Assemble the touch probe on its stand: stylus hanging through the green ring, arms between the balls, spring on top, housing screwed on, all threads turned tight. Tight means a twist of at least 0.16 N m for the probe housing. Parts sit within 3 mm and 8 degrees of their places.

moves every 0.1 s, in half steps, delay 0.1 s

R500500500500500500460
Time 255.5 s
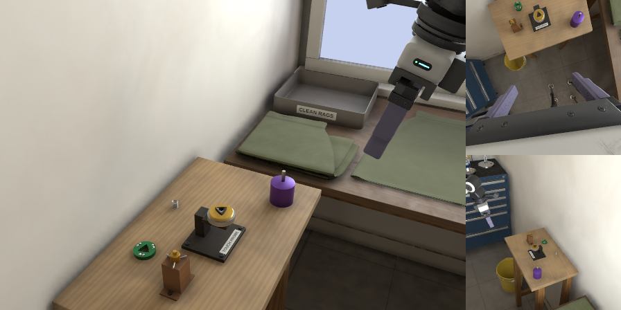C532 R549570373477597511550502586110e587562294

R492500502500498500460
R481500507501496502460
R461500512499494503500e473496514
R440500520500490504460e451500522
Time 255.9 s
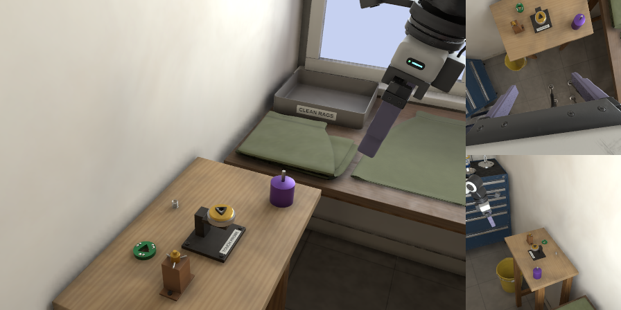C532 R546570374476596511548502587100e586562295

R418500526501484506470e435504532
R405500531502482508500e435498539
R397498534502482508500e433498544
R395498535501480509500e442492546
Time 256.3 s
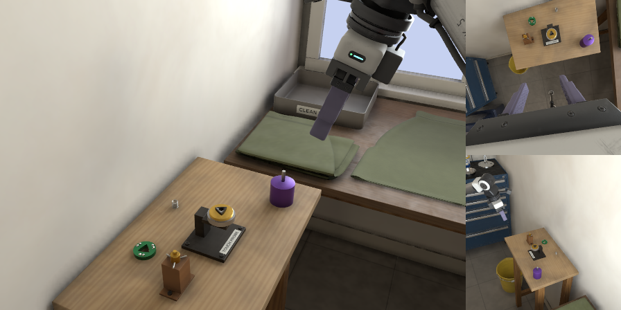C532 R528570379471595508538503592063e574562301

R392500534501480509500e442496551
R392500534501480509500e447494552
R394502533502482508500
R398504533501482509500
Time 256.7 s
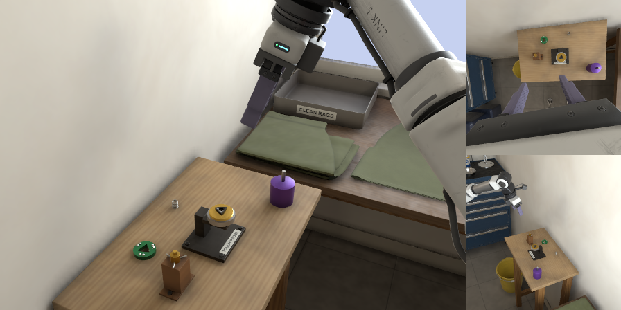C532 R505570386466594504524505597063e561560312

R406516530502480511500e458504546
R416534527502480511500e459520536
R431558520502480508500
R444578515502480508500
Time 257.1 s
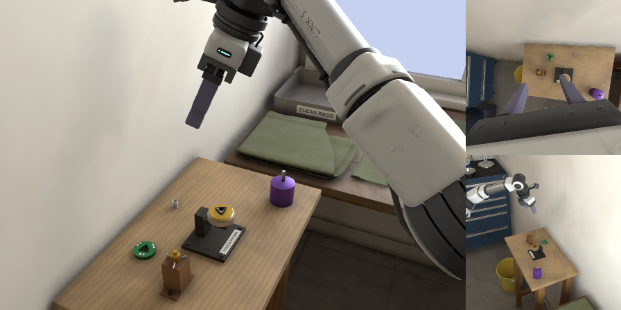C532 R486575392460592499510505599063e552561322

R454592513501482509500
R458598511501482509500
R461600512502480508500
R462600511502480508500
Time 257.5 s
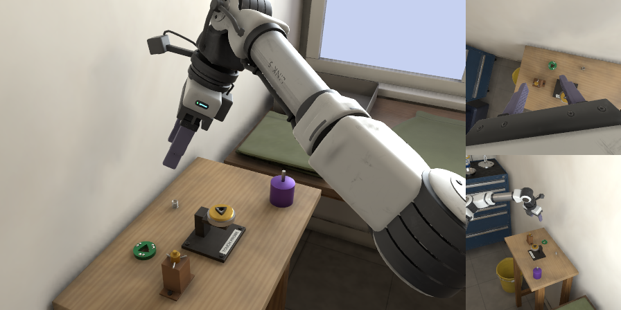C532 R475595395455589494495504600063e547567324

R462600511502482508500
R459600510502482508500
R461598512502480508500e473550521
R462598511500480507500
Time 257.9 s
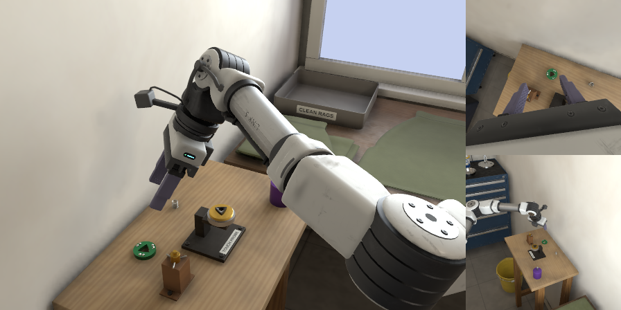C532 R467617397452587489481502598063e542576326

R466592509501484506500
R470582508501486506500
R480564505500490504500
R489542504499494503500
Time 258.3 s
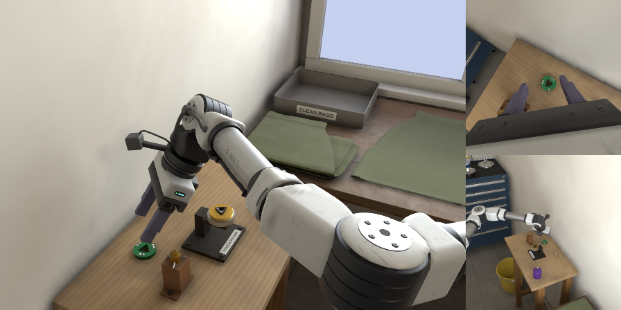C532 R460636399449585483469501595063e537586331

R494522501
hold
hold
R500500500
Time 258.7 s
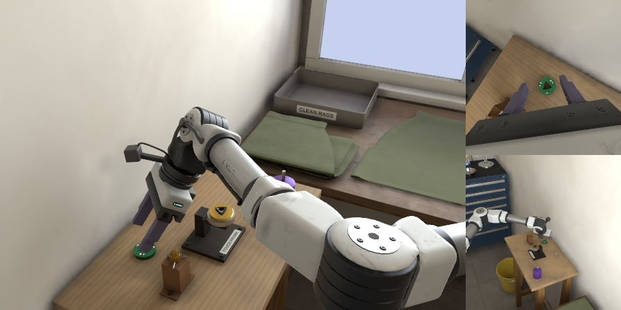C532 R459640399449584482467501594063e536589333

R501504502
R499512503501500502493
R497522502
R497530502
R498532501
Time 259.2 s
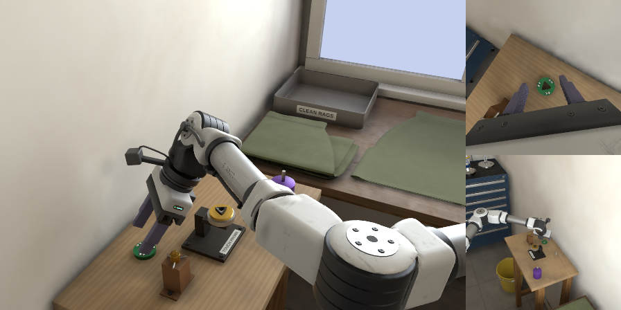C532 R458643400448584482467500595056e535590333

R500530500
R500520500
R501512502
hold
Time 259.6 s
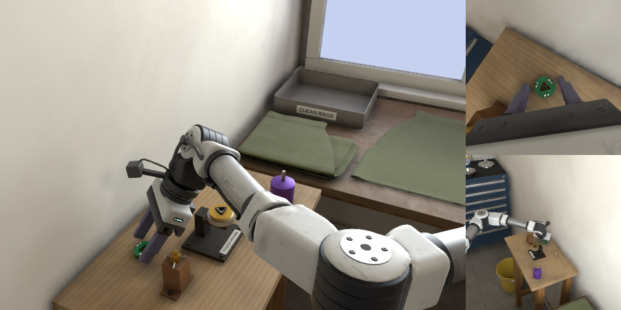C532 R458649400448584482467500595056e535593333

R500502500
hold
hold
R500500500500500500493
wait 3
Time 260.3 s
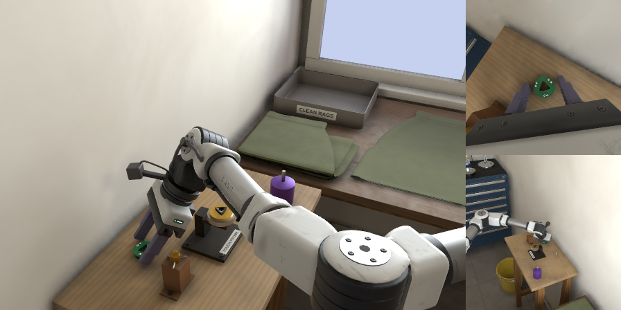C532 R458649400448584482467500595056e535594333

hold
R500500500499500498493
hold
R500500500500500500493
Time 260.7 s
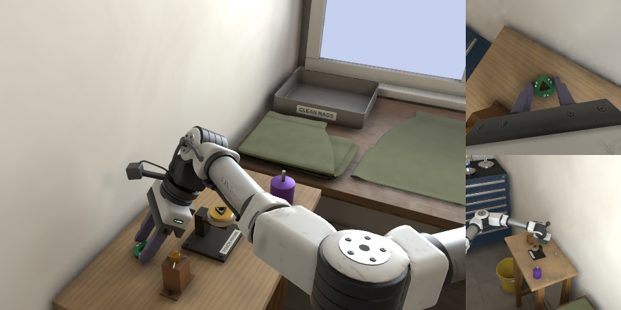C532 R458649400449584482467500595042e535594333

hold
R500500500500500500493
R500496500500500500504
R503488501
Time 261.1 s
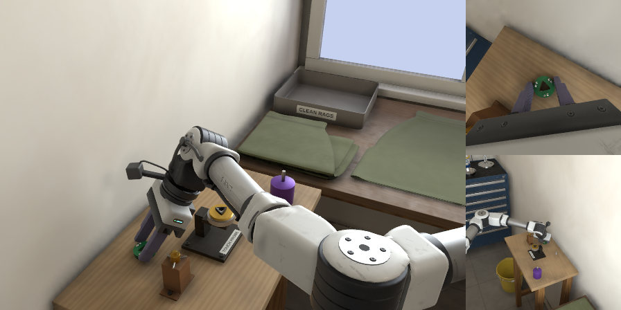C532 R458649400449584482467500595041e535594333

R507474503500506500500
R514456503500516500500
R525438506500526500500
R538426510502536499500
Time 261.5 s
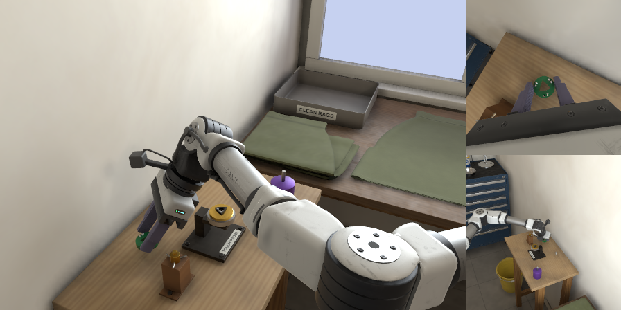C532 R460642401448584486475500597041e536591331

R551426516502544499500
R564438518500550500500
R578460518500552500500
R589478521500552500500
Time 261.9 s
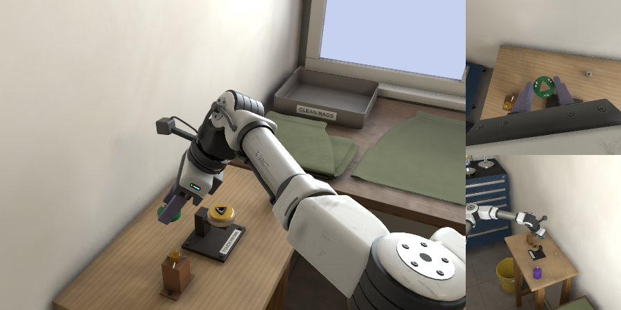C532 R473628404446584504508500600041e543585322

R588492519500546500500
R580502517502540499500
R562508514502530499500
R537508508499518498500
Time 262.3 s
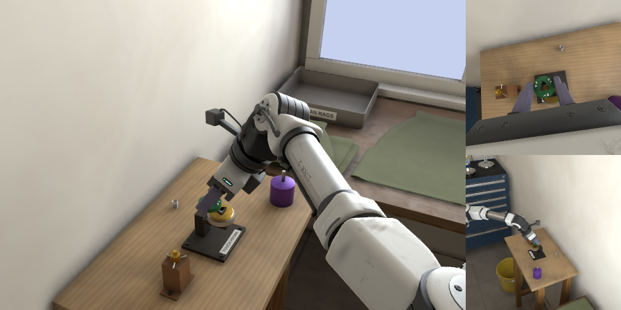C532 R490626408450584522540500592041e550586312

R519504505499510498500
hold
hold
hold
R498504501499500498500
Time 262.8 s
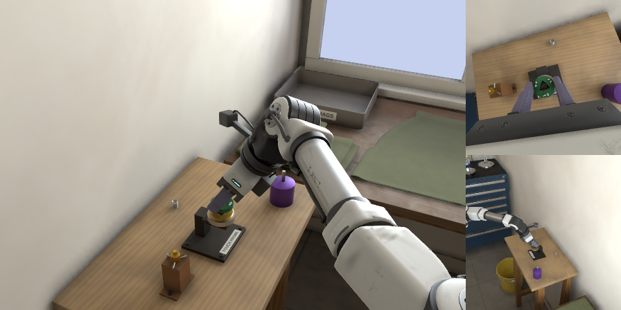C532 R494627409452584525546500589041e551587309

R497506502499500494500
R497508502497498490500
R497508502495498491500
R498508501497500495500
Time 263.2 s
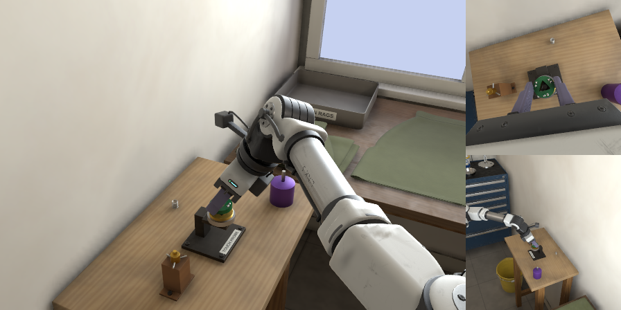C532 R494628409455586523545499589041e550587311

R500506500
R502504499
hold
R503502498
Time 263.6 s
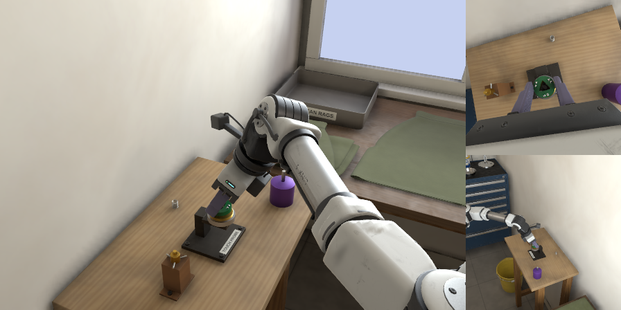C532 R493630409457588522545499589041e549587312

R503502498
R503502498502500503500
R502504499504500507500
R500506500504500507500
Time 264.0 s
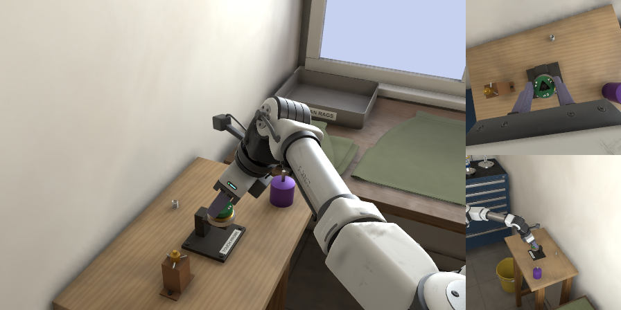C532 R494630409455586523545500589041e551588310

R500504500501500506500
R498502501500500504500
R500502500501500502500
hold
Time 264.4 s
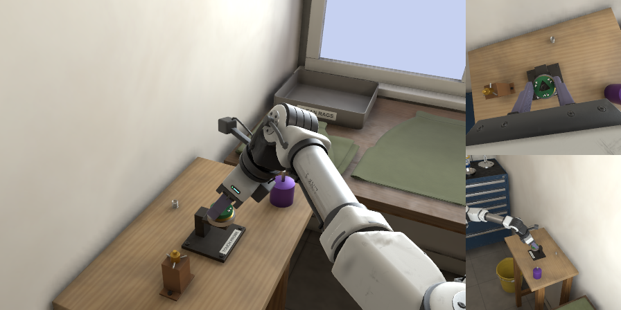C532 R494631409452584524545500589041e551589310

hold
R500502500500500500517
hold
hold
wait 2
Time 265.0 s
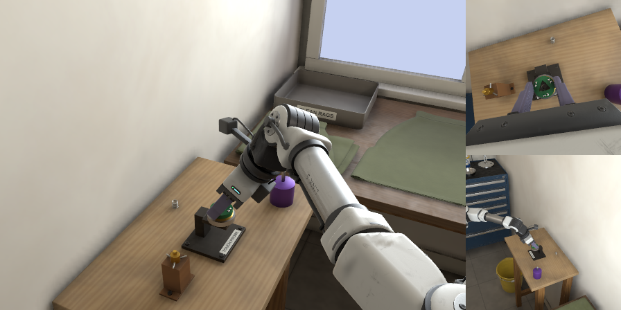C532 R494631409452584524545500589042e551589309

hold
R500498500
R498492501500498500500
R497482499500496500500
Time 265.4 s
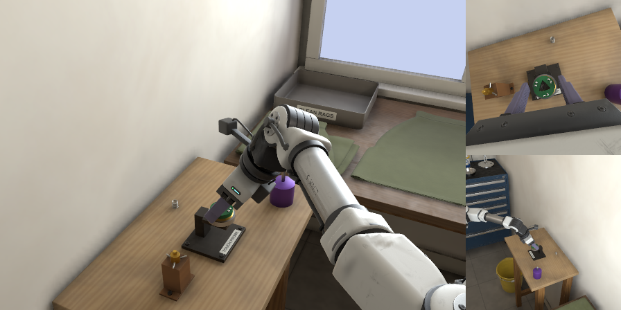C532 R494631409452584524545500589058e551589309

R496472493500488500500
R490464483501478502493
R479464468501468502500
R468472454499460503500
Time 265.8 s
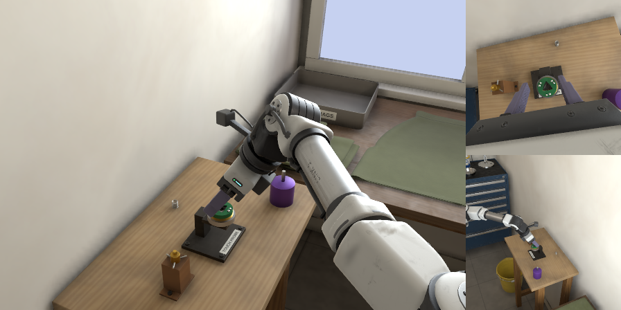C532 R493625407449584520537500593058e551585310

R460486440499454503500
R454496430499452503493
R452504426499454503500
R455510429499456503500
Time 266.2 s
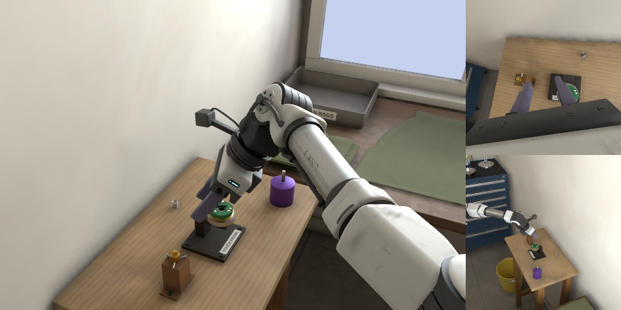C532 R485621395444583503505500600044e552580310

R464516440500462500500
R472518454500470500500
R483518471498482501500
R490514487499490503497
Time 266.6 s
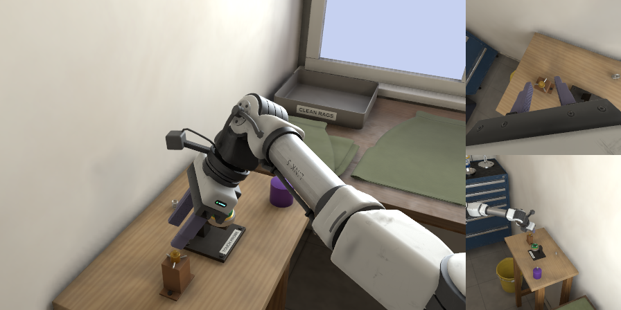C532 R477624382445583487477500597044e553580310

hold
R500502500
hold
hold
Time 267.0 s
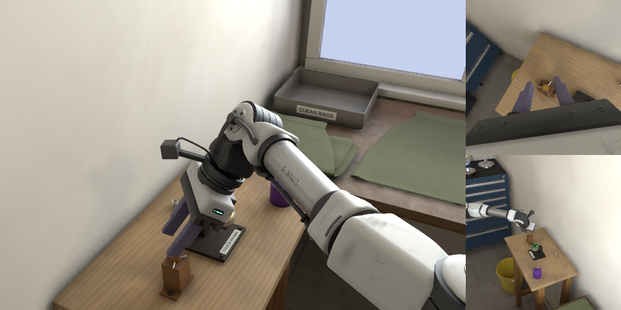C532 R475626380445582485473500596041e552581311

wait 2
R500506500
R500516500500500500493
R500526500
R500530500
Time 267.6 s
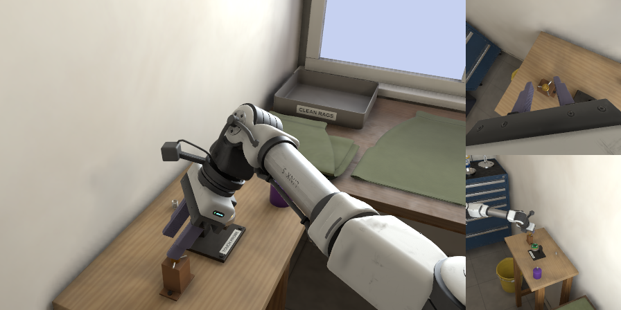C532 R476628380445582485473500596041e552581310

R500526500
R500516500
R500508500
hold
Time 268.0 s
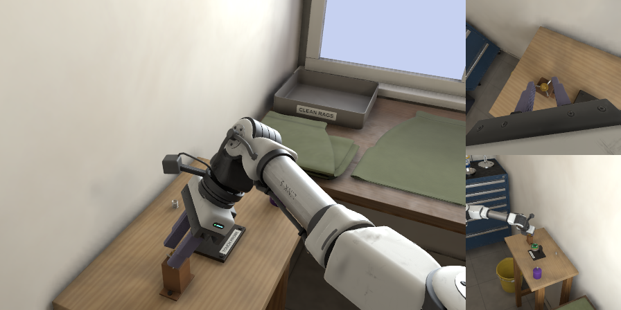C532 R475633380445582485473500596034e552584310

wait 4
R500500500500500500494
hold
hold
R500500500500500500494
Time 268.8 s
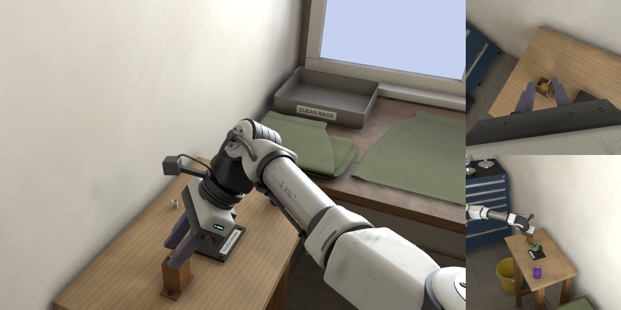C532 R476633380445582485473500596030e552584310

R500500500500500500494
R500500500500500500494
R500500500500500500494
R500500500500500500494
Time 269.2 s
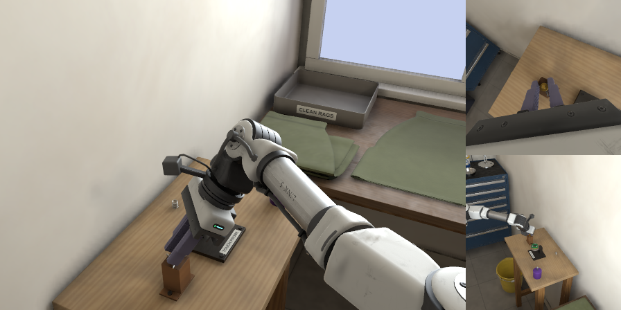C532 R476633380445582485473500596016e552584310

R500500500500500500494
hold
R500496500500500500494
R500488500
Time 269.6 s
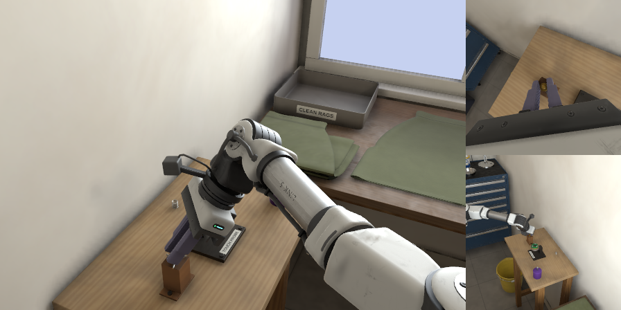C532 R476633380445582485473500596015e552584310

R500474500
R500460500
R500448500
R501440502500502500500
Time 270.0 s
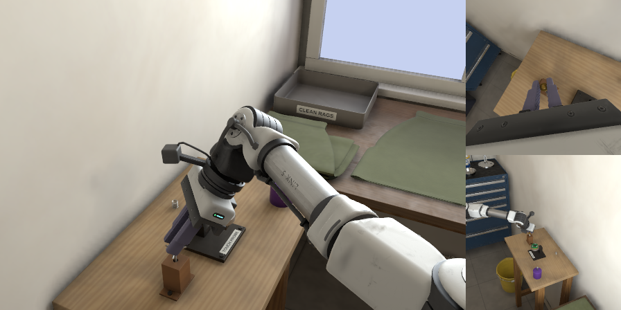C532 R476625380445582485473500596015e552580311

R505438509500508500500
R511442519500516500500
R519452533500528500500
R528464546500540500500
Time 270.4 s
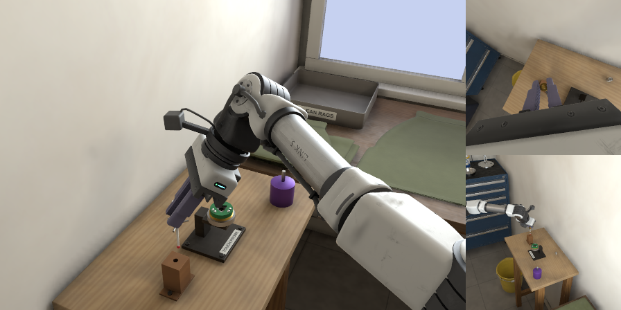C532 R477614383444582490482500598015e554576311

R537476557500548500500
R542488566500552500500
R544496569500554500500
R543502568500556500500
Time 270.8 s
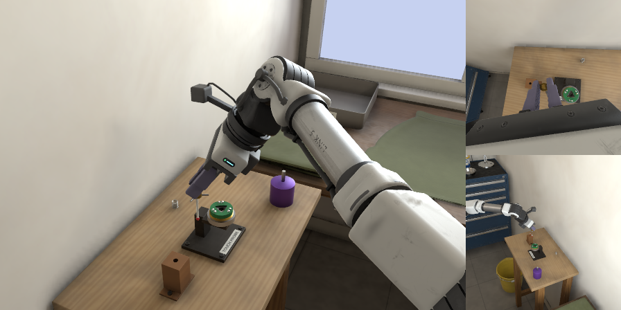C532 R485610396443582509517501598015e555577309

R539506558499552498500
R533512548500544500500
R522514533502532499500
R513516518502520499500
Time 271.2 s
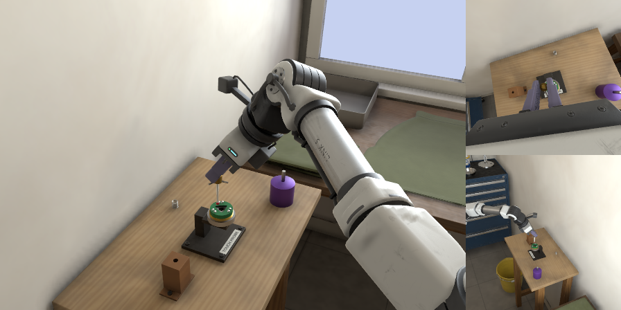C532 R493611408450582528551501586015e553582309

R504510507500510500500
hold
R500500500
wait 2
R500504500
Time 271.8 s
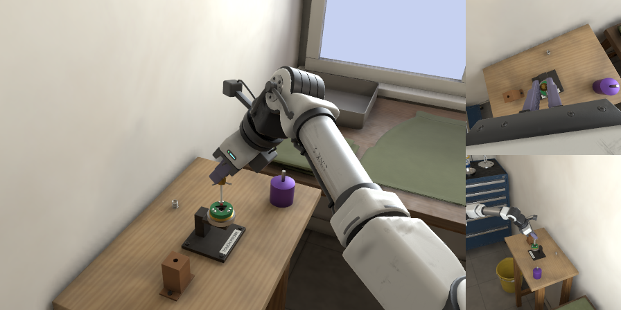C532 R494613409453582532556501583015e553585308

R500508500
R500516500
R500524500
R500532500
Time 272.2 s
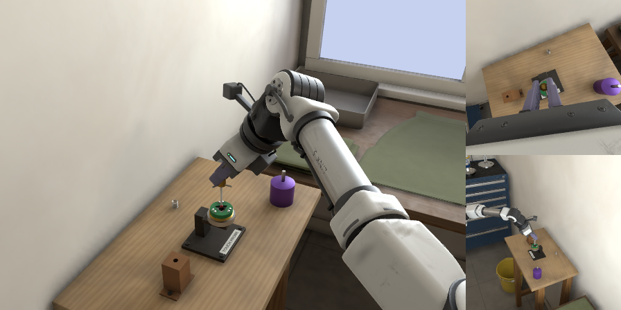C532 R494615409452582532556501583015e553586308

R500536500
R500536500
R500534500
R500526500
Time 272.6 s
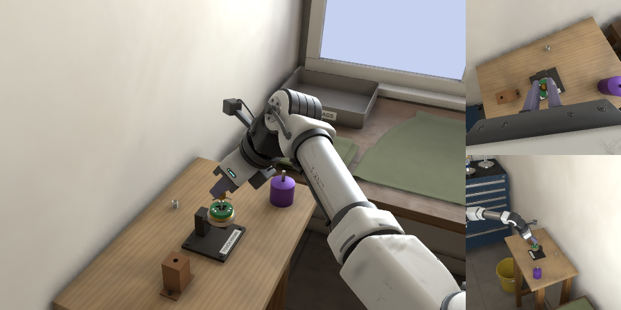C532 R494622409452582532556501583015e553590307

R502520499
R502512499
R500508500500500500527
hold
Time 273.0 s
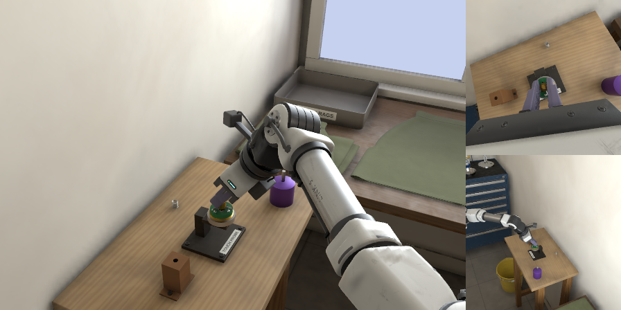C532 R494627409452582532556501583015e553592307

hold
hold
hold
hold
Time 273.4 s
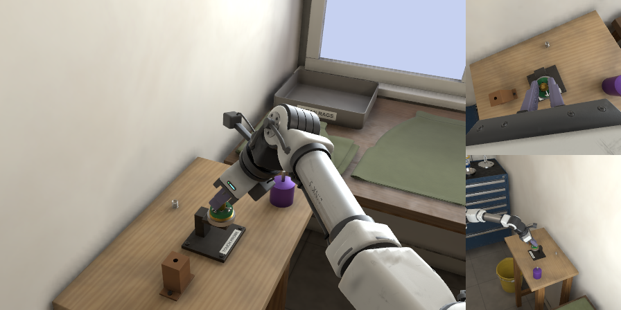C532 R494627409452582532556501583027e553592307

hold
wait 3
R498494501
R494486506
R484482516499500498500
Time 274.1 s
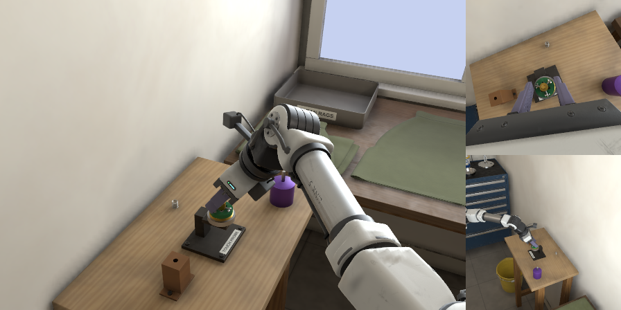C532 R494627410452582532556501583042e553592307

R471482529498500497494
R453488546497500495500
R441494561497498495500
R438508565497498495500
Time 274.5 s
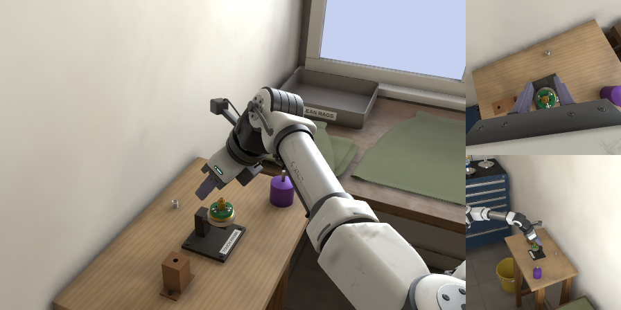C532 R488624416454584530556501583042e547589315

R439524562497500495500
R445544556497500495500
R454560548495498496500
R463564536496498498500
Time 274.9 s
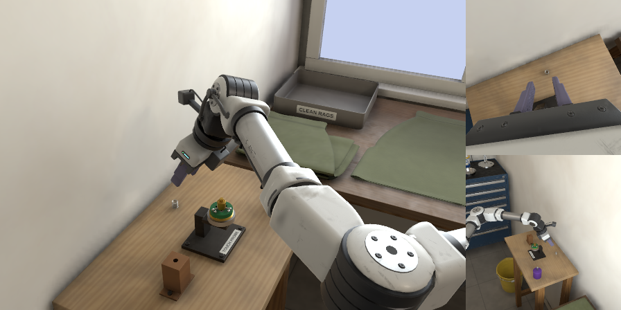C532 R473630430459587527556500583036e535590334

R473558525498500497500
R486544515
R493528509
R497512502
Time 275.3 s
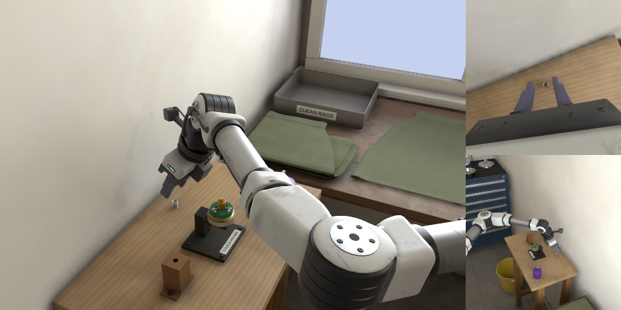C532 R469640435461588526556500583036e532594339

hold
hold
hold
R501506502
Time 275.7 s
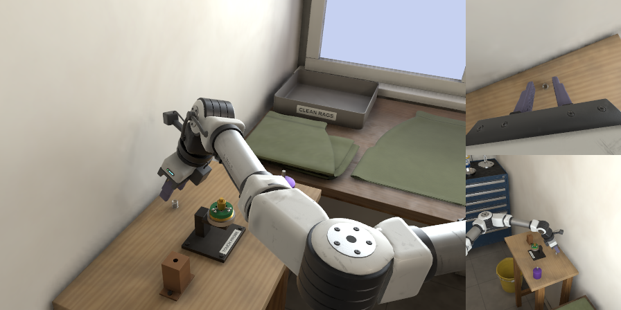C532 R468642435460588526556500583036e532595339

R501516502500500500494
R501526502
R500530500
R500524500
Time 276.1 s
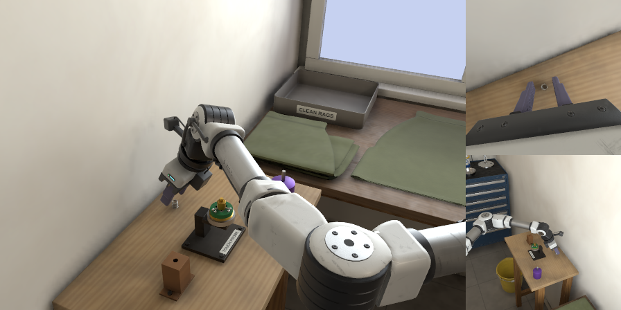C532 R469646435461588526555500583036e532597339

R500516500500500500496
hold
hold
hold
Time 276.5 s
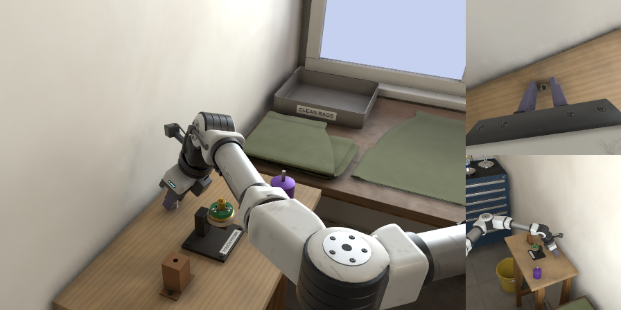C532 R468649435460588526556500583027e532598339

hold
hold
R500500500500500500496
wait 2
R500500500500500500496
hold
R500500500500500500496
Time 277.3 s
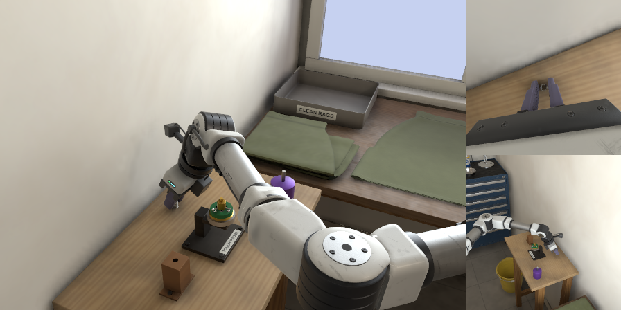C532 R468649435460588526556500583019e532598339

hold
R500500500500500500496
hold
R500502500500500500497
